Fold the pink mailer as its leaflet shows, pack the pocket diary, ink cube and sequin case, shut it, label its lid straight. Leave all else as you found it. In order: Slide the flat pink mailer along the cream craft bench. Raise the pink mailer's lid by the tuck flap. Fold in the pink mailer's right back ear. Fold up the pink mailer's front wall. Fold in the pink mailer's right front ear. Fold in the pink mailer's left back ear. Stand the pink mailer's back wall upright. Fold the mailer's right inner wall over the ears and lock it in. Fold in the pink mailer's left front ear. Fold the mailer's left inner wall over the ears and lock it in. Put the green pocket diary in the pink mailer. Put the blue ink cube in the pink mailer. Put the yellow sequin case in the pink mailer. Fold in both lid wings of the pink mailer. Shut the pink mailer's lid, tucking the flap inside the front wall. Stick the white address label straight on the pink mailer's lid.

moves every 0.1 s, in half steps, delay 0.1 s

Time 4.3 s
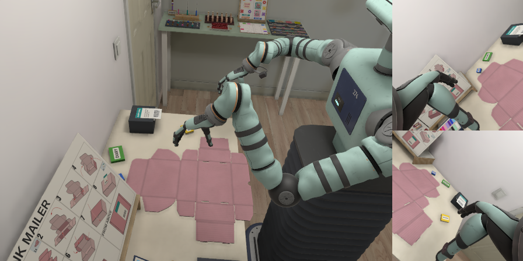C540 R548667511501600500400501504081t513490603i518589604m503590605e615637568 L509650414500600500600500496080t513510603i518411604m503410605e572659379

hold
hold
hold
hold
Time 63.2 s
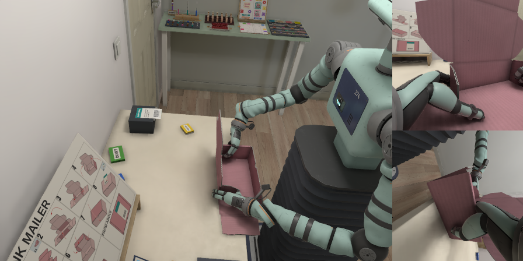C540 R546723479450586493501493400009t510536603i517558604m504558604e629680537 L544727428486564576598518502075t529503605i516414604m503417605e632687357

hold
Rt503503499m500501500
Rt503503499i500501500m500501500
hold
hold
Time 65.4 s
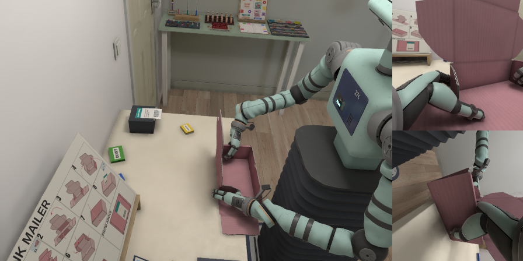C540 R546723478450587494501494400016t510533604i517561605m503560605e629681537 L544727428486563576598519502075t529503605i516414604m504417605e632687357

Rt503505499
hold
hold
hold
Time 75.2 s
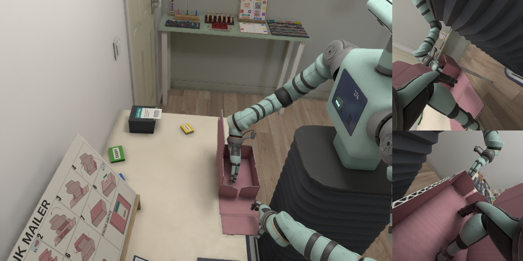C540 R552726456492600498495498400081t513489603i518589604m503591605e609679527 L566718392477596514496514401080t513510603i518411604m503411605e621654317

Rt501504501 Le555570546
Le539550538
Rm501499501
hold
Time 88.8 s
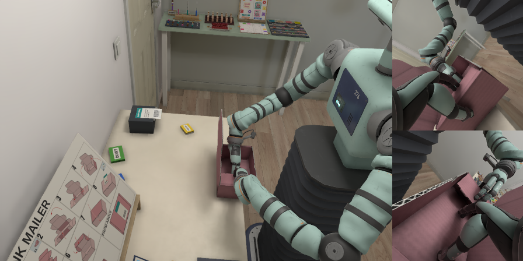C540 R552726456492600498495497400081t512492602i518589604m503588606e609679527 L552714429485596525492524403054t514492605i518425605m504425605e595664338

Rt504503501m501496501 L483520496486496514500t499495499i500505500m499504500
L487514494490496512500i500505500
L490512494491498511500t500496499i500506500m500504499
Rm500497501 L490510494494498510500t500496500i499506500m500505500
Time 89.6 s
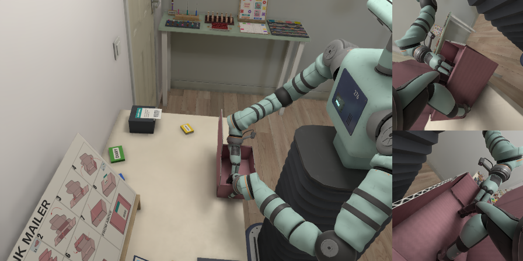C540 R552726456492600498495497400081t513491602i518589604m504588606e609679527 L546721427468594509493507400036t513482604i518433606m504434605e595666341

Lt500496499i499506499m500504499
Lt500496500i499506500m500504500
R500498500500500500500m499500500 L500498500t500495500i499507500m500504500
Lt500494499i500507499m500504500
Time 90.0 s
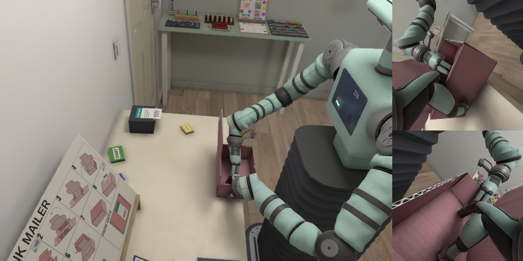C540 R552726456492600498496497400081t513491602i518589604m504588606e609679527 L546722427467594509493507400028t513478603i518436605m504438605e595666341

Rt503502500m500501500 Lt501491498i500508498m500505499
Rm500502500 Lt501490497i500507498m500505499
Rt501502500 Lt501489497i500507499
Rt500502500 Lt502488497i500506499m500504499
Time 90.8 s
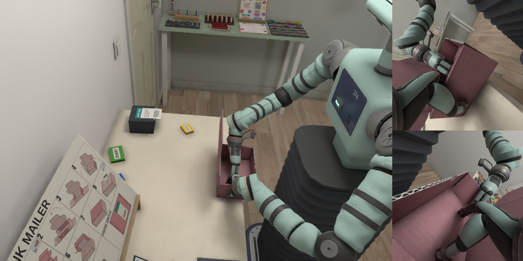C540 R552726456492600499495498400081t516492602i518589604m503590605e609679527 L545722426467594509494507400021t513476603i518442605m504442605e595666341

L494498498t502482494i500511497m500507498
Rt500502501m501500501 L493498496t502481494i500513497
L491498495499500502500t502480493i500514496m500509497
Rm502499501 L490496494497498497500i499515496
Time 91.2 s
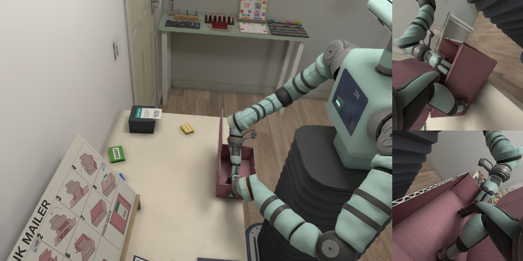C540 R553726456493600499494499400081t514493602i518589604m502590605e609679527 L545722426466594509493507400019t514474604i518441605m504442605e595666341

L489494491496498492500t502480492
L491490492499500489500t502480492i498516495m500510497
Rm502499501 L492486494505502488500t502480492i499516495m500511497
Rt501502500 L497484495509502492500t502481492i499516495m500511497
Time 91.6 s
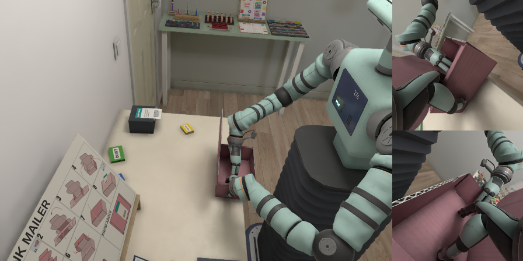C540 R552726456493600499494498400081t514493603i518589604m503590605e609679527 L544722425472596509493507400010t514468602i518446604m504446604e593664341

L498482496512502495500t502480491m500509497
Rm502498501 L500482497t501479490i499514495m500509497
Lt501478488i499515494m501510496
Lt502476487i499517493m501512495
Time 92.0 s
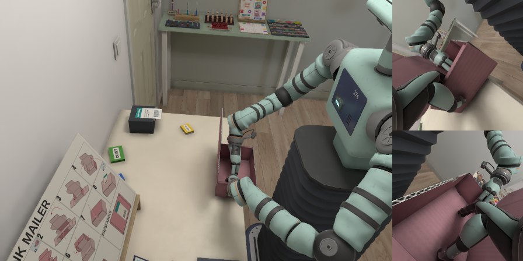C540 R552726456492600497494497400081t514493602i518589604m503591605e609679527 L544720424476596515492513401004t514466603i517450604m503449605e593663339

Rm502497502 L498490499t502475487m501513495
Lt502475486i501518492
Rm502496502 Lt503473485i502519492m500513494
L500498500498498512500t502477488i499516493m500511494
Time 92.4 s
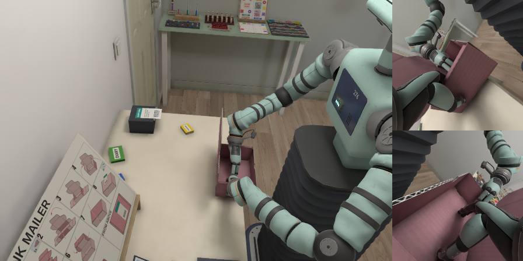C540 R552726456492600497494497400081t514493602i518589604m504591605e609679527 L544720424476596515492513401003t515466603i521451605m504450605e593663339

R503516503 L505512504490496528500t499481491i496512495m500510495
L505514504490496534500t500484493i501510496m500509496
Rm501496501 L503512503497498526500t500486494i502508497m500507497
L503516503500498518500t500487495i500507498
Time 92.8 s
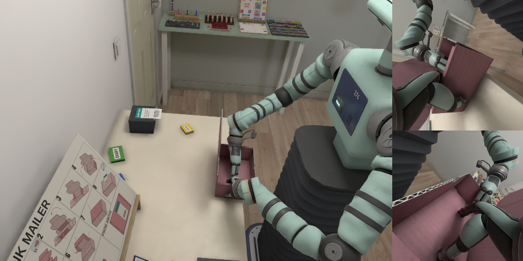C540 R552726456492600498494498400081t513493602i518589604m504590606e609679527 L544722424457590510492507401004t513467603i517451604m504450605e599667339

L502518501500498516500t500488495i500506498m500506497
L500518500498500509500t501489496i500505499
Lt502489496i500506498m500505498
L499516502499500502500t502490497
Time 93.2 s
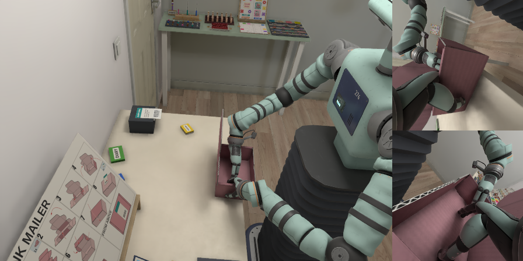C540 R553726456492600498494498400081t513493602i518589604m503590606e609679527 L544723424450586510492507401004t512467603i518451604m503450605e602670339

Rt502502501
Lt502490497
Rt503502500 Lm500504498
Lt502490497
Rm502497500 L499516502t502493498i499503499m501503499
Rt503502501 L499522502t502495498i499502499
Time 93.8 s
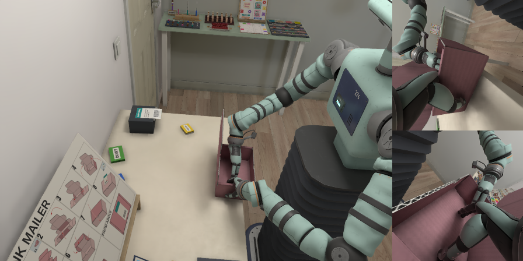C540 R553726456492600498494498400081t513493602i518589604m503590605e609679527 L544723425450586510493507401005t512468603i518451604m503450605e602670340

L497524500t502496499i500501500m501502500
L498524499t502496499
Rt504502501 Lt502497500i501500500m500501500
Lt502497500
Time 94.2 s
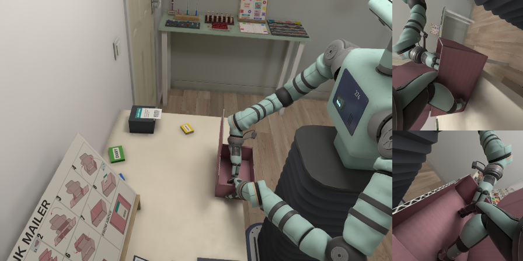C540 R553726456492600499495498400081t512492602i518589604m504589605e609679527 L544724425450586510493507401006t511469603i518451604m504450605e602670340

Rm501498501 Lt502497500
hold
Lt502498499i499500500
Rm500498501 L498522499
L498526499
hold
Rm500499501 Lt502497500
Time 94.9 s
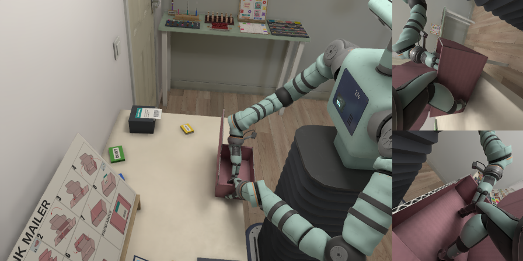C540 R553726456492600499495498400081t512493603i518589604m504589605e609679527 L544724425451587510493507401007t511471604i517451604m504451605e602670340

L497524497
Rm500499501
R500514503498500499500
hold
Rm500499501
hold
hold
hold
Rm500500501
hold
Rm500501500
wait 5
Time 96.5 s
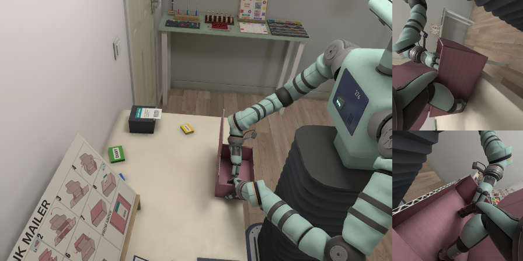C540 R553726456492600499495498400081t512493603i518589604m503589605e609679527 L544724425452587510493507401007t511471604i517451604m504451605e601670340

hold
Rm500501500
hold
hold
hold
hold
hold
hold
Rm500502500
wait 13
Rm500503500
hold
hold
R499510502
R499500502 L498520499497502503500t502493498i500502500m500502499
R497488503497500500500 L498516499499504502500t503486495i500506498m500504498
R489482504499498510500m500499500 L498512499499504502500t504483493i500509497m500505498
R479486506503496521500t499498501m500498500 L500508500499504502500
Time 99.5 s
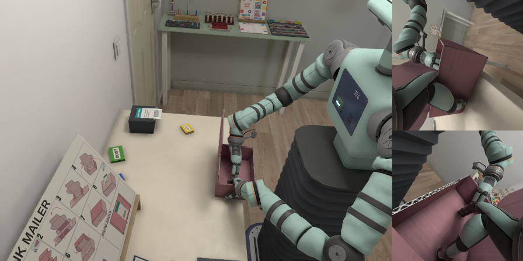C540 R552725456491600498495498400081t516494603i518589604m503592605e609679528 L544724425453588510491507401005t511470604i517452604m504451604e600669339

R471494507507494532500t497497501 L502504501500504500500t503483494m500505498
R467500509508492538500t497497500 L502500501500504497500
R471500507506492534500t498498499 L503496503500504497500
R478500505507496526500 L503492503500504497500
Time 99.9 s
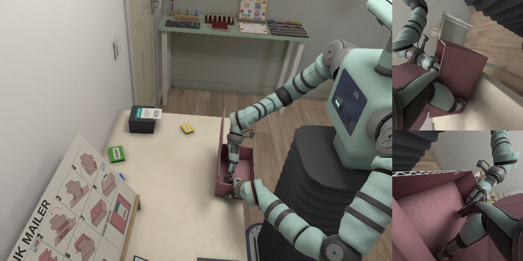C540 R546724458471596502500502400081t514491604i518589604m503590605e610679528 L544724425455589511489506401004t511469604i518452604m504452605e598667339

R479498500503498515500 L496492499
R476498498501498506500 L487496497
R473498495500498500500 L478498495500498500500
R470498493500498500500 L474498494
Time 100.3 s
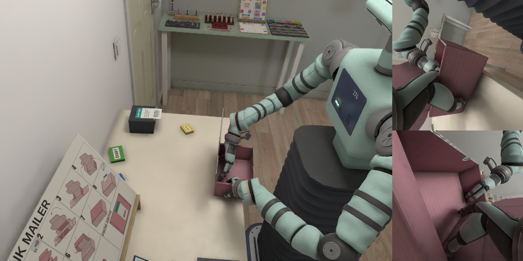C540 R539724458459591503502505400081t513490603i518589604m503590605e607679526 L542723425456589511488506401004t511469604i518452604m504451605e595665340

R465498492500498500500e474494478 L471498491502498501500
R465498492500496500500 L468498491502498501500
R465498492 L468498491
R465498492500498500500 L468498494500498500500
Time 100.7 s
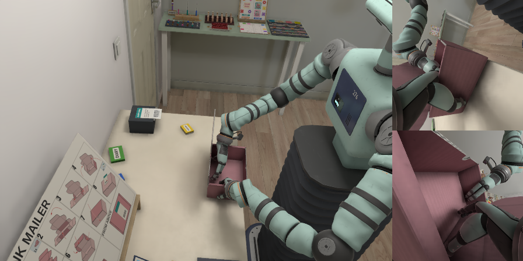C540 R532724456460591502504504400081t513490603i518589604m503590605e603677523 L535723423456589510490506401004t511469604i518452604m504451605e593664340

R467498493500498500500 L471496494500496500500
R470498493 L474496494
R474496494500498503500 L478498495
R481496495 L483498496502498501500
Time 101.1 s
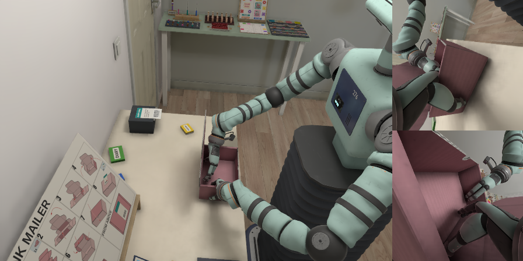C540 R524724455460592502506504400081t513490603i518589604m503590605e596675519 L528723421456589509492506401004t511469604i518452604m504451605e589662342

R490496497500498500500 L491496498
L500496500500500500500
hold
R503498503
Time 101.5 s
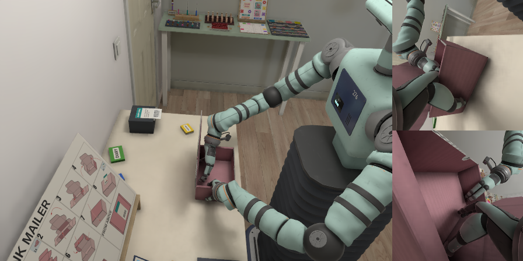C540 R521724454460591501507505400081t513490603i518589604m503590605e594673517 L526723421456589509493506400004t511469604i518452604m504451605e588661343

hold
hold
R502500501t499499499
R503500503t499497498 L506496502
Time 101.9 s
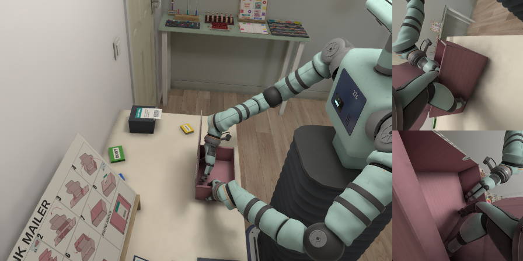C540 R521724454460591501507505400081t513490603i518589604m503590605e594673517 L526723421456589509493506400004t511469604i518452604m504451605e588661343

Rt499496498
R503498503t499496498
Rt499498499
Rt499499499
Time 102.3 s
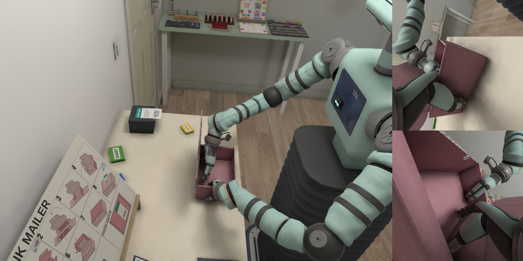C540 R521724454459591501507505400081t513487601i518589604m503590605e594673517 L526723421456589509493506400004t511469604i518452604m504451605e588662343

R507492501t500509502i500492501m500494500 Lt501491497i500505498m500503499
R518478500t500515503m500489500 Lt500499500i500501500m500501500
R528460497t500515504i500493501m500488500 Lt500501500i500499500m500499500
R533442499t500510502i500495500m500495500 Lt500501500i500498500m500498500
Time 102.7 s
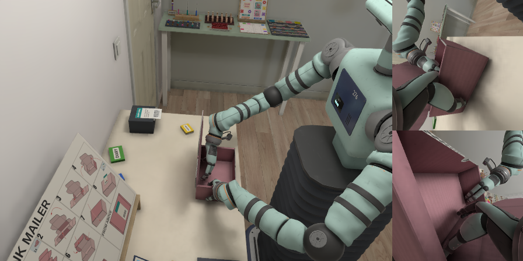C540 R523722454460591501507505400079t513492602i517583605m503585605e595674519 L526723421456589509493506400006t511470604i518452604m504451605e588661343

R536428501t500505501i500499500m500500501 Lt500501500i500498500m500498500
R536422501t500512499i500484500m500486500 L502496501t501502500i500497500m500497500
R533430520498510496500t500505498i500491500m500491500e510494532 L506484499t501509500i500492501m500493500
R525452557495526491500t500498499i500499500m500498499 L514462499t501514500i500486501m500487500
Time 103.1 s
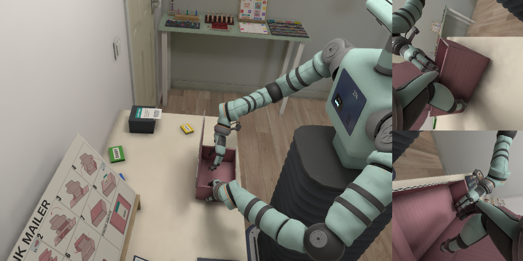C540 R530708454459591502507505400059t513505605i517577606m504578606e596672526 L526723421456589509493507400010t511472604i518449605m504448605e588661343

R516474587490540487500t500493500i500507500m500506500 L521442500t501518500i500482501m500484500
R512486601487546484500 L526428501t501519500i500480500m500482500
R512492607489548483500 L527424496500496497500t501514500i500487500m500486500
R512494607490548484500e553494549 L523432482501488493500
